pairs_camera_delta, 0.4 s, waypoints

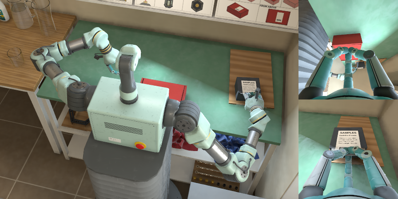R 525 -23 1859, 8 -49 87, 86 48 20, 0, tips 0 -5 145, 6 2 146, -6 4 145. L -144 -146 1866, 42 64 65, -15 -65 74, 0, tips 0 8 146, 7 -3 147, -6 -3 147. Base. Camera 1553, -1 -62 -79

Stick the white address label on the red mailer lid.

R: position x=-3 y=+37 z=-26 rotation rx=-0.4 ry=-0.1 rz=+0.0 grip=+45 thumb thumb_x=+0 thumb_y=+29 thumb_z=-24 index index_x=-36 index_y=-20 index_z=-37 middle middle_x=+34 middle_y=-20 middle_z=-35 | L: position x=+0 y=+0 z=-1 grip=+1 thumb thumb_x=+0 thumb_y=-3 thumb_z=-2 index index_x=-5 index_y=+3 index_z=-3 middle middle_x=+4 middle_y=+2 middle_z=-3 | base forward=+0 left=+0 turn_left=+0.0
